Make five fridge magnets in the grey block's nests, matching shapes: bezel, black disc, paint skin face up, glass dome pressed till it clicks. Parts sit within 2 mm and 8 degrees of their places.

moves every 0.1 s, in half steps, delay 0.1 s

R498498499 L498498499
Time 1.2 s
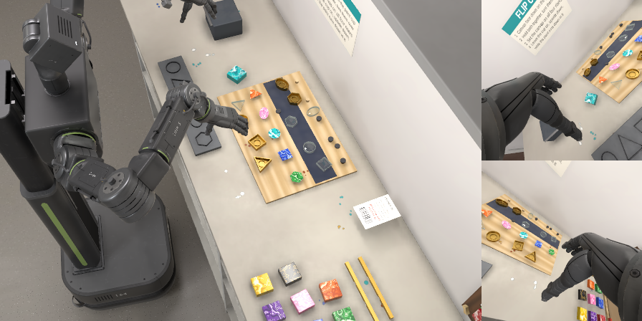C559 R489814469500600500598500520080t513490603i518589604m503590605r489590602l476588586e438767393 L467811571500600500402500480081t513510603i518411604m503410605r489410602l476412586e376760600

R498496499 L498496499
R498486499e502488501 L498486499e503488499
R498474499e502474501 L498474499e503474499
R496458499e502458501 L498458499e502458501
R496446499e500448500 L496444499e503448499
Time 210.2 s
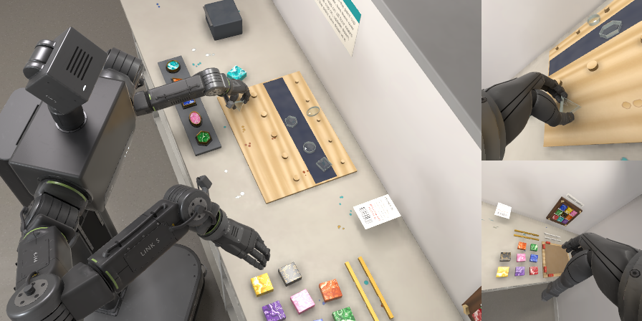C559 R501771363500600500597500476080t513490603i518589604m503590605r489590602l476588586e423723317 L497878540500600500425500434028t513483605i520441606m505443605r492466553l482467548e407836504

L498478499t501493499m500503499r500500498l500500498
L493458502r500500498
L472440511500504500500r500499498l500499498
L446436522500510500500t501492499
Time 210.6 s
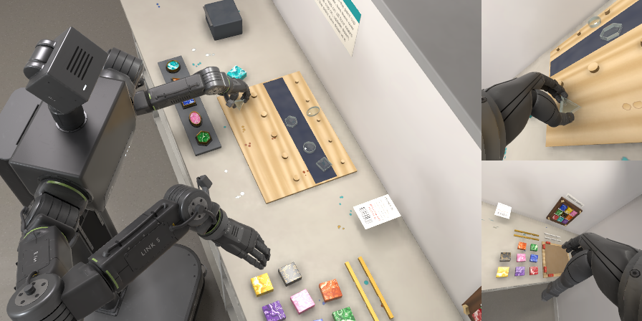C559 R501771364500600500597500476080t513490603i518589604m503590605r489590602l476588586e423723317 L497876540500600500425500434028t513483604i520442605m505443605r492467551l482467546e407836504

L415452536500518500500r500499499
L390472546500522500500t500491498i499504499m500504499r500499499l500499499
L375490553499526502500r500499498
L370496555501526503500l500499499
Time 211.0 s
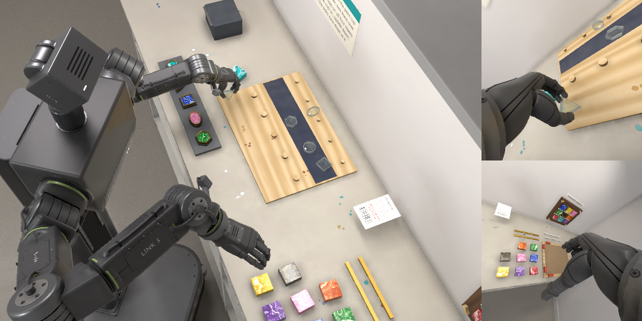C559 R501771363500600500597500476080t513490603i518589604m503590605r489590602l476588586e423723317 L486868545500600500420500440028t513483604i521442605m505443605r492465549l482466544e396830509

L367498556501526503500t501492499
L369498557502526501500
L374498555500524500500
L387500549500522500500e430410514
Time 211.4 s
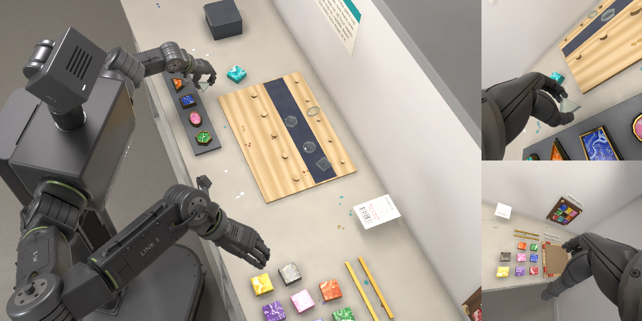C559 R501771364500600500597500476080t513490603i518589604m503590605r489590602l476588586e423723317 L466867553499600501412499453028t513483604i520442605m505443605r492465548l482465543e378816512

L412502539500516500500e456442502
L439506526500510500500r499499499l500500499e475472493
L466506515
hold
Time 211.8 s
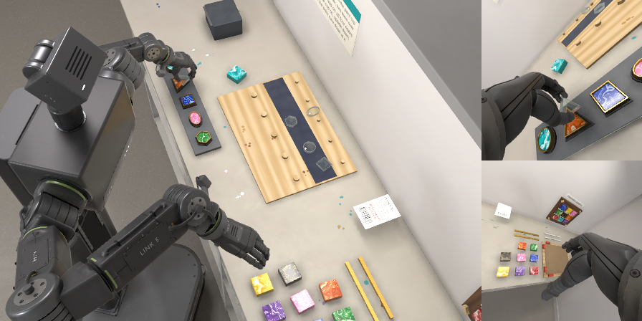C559 R501770364500600500597500476080t513490603i518589604m503590605r489590602l476588586e423723317 L450868560499600501407499462028t513483604i520442605m505443605r492464547l482465543e369805513

L495500502
hold
hold
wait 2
L489506502498502499500e501508492
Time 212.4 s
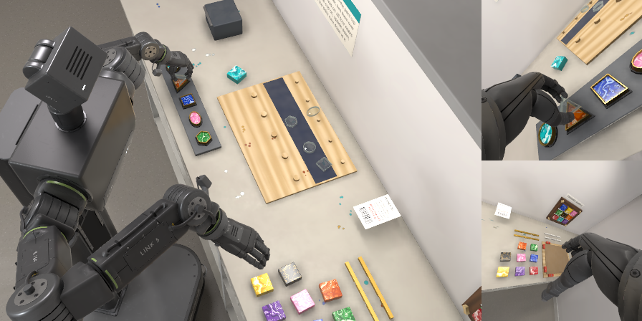C559 R501771364500600500597500476080t513490603i518589604m503590605r489590602l476588586e423723317 L448868561499600501407499463028t513483604i520442605m505443605r491464547l481465542e368804513

L481514504496504499500e502516484
L481522504496504499500e505520482
L487526501t500494499m500503499
L496522500t500498500i500501500m500501500
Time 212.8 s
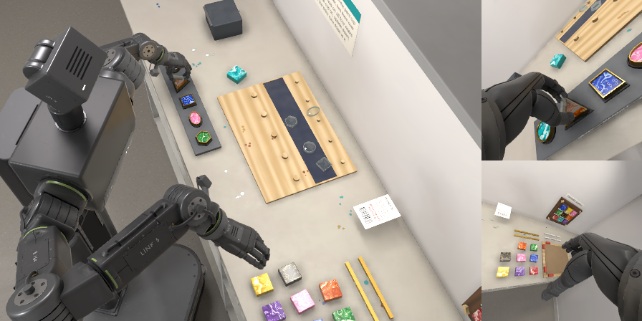C559 R501771364500600500597500476080t513490603i518589604m503590605r489590602l476588586e423723317 L446870561500600499406499465028t513483605i520442605m505443605r491464547l481465542e369806511

Lt500501500i500499500m500499500
L500506500t500501500i500498500
Lt500502500i500498500m500498500
Lt500502500i500497500m500497500
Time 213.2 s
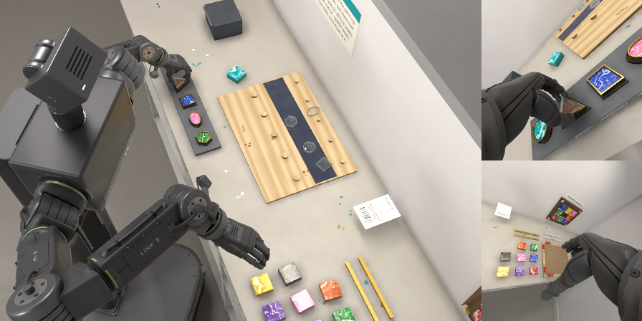C559 R501771364500600500597500476080t513490603i518589604m503590605r489590602l476588586e423723317 L446873561500600499406499465031t513484605i521440605m505442605r491464547l481465542e369808510

Lt500505500i500493500m500492500r500501501l500500501
Li499493500m500489500
Lt500503500m500490500r500502505l500501503
Lt500501500m500496500r500501504l501502505
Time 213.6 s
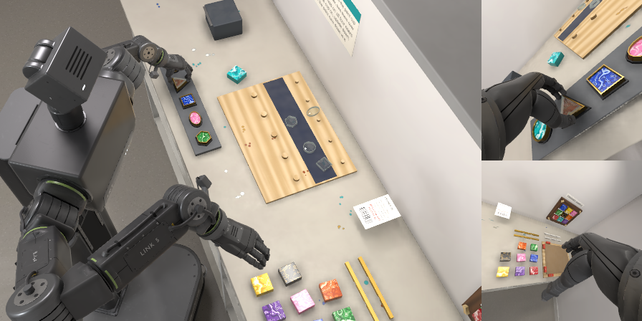C559 R501771364500600500597500476080t513490603i518589604m503590605r489590602l476588586e423723317 L446873561500600499406499465043t513489605i520433605m505433605r491465548l481465543e369808510

Lm500501500l501501503
Lr500500502
Ll500500501
Lr500500502
Ll500500501
L498494499r500500502l500500501
L498484499l500500501
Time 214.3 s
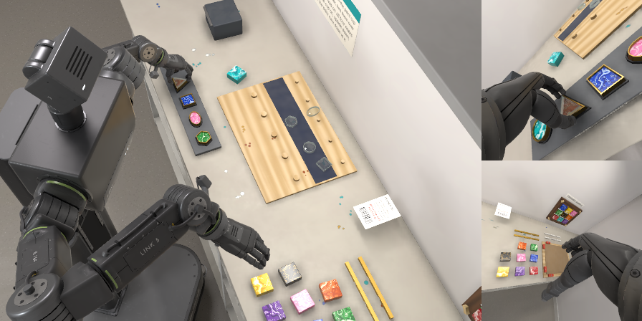C559 R501771364500600500597500476080t513490603i518589604m503590605r489590602l476588586e423723317 L446873561500600499406499465045t513489605i520432605m505432605r491466553l482467548e369808510

L505474498
L518468492500502500500r500500501l501500501
L544472480
L577482467501504498500
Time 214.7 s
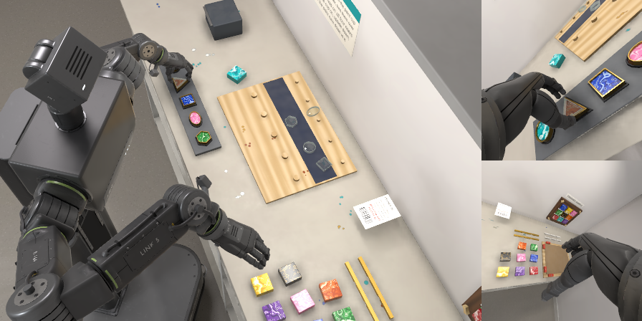C559 R501771364500600500597500476080t513490603i518589604m503590605r489590602l476588586e423723317 L447869561499600499406499465045t513489605i520432605m505432605r491466555l482467549e369807511

L603490456501506498500l500501501
L620496450
L628496446500506500500
L628498444500506500500
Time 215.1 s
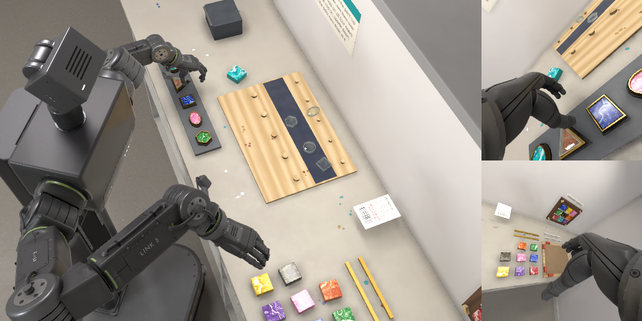C559 R501771364500600500597500476080t513490603i518589604m503590605r489590602l476588586e423723317 L461868555500600499405500468045t513489605i520432605m505432605r491466556l482467550e375812514

L628496444500506500500
L628496444501506498500
L628496444501506498500
L628498444501506498500
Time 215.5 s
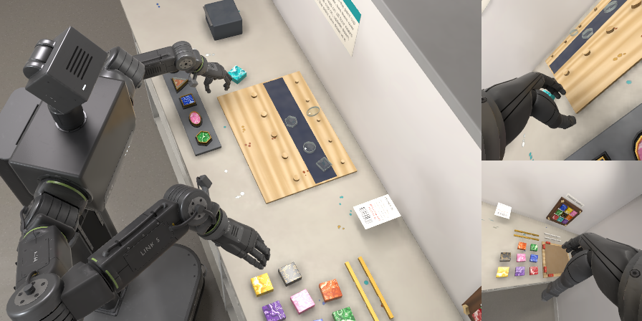C559 R501771364500600500597500476080t513490603i518589604m503590605r489590602l476588586e423723317 L482868546499600499404499471045t513489605i520432605m505432605r491466556l482468550e389821518

L628498444501506498500
L628496444501506498500
L628496444501506498500
L628496444501506498500
